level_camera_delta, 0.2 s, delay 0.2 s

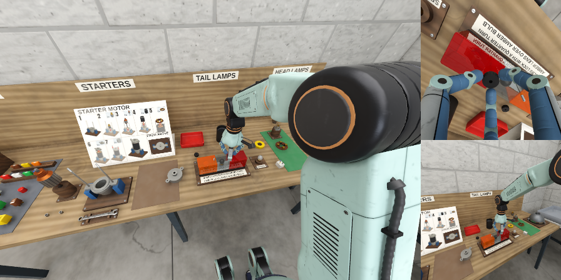R 93 507 433, 0 100 -1, -94 0 -33, 29, tips 0 -22 145, 20 10 146, -19 11 146. Base. Camera 615, 0 69 72, 100 0 0

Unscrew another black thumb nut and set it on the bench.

R500500500500602499505t500498501i501502501m498501501 B500500500
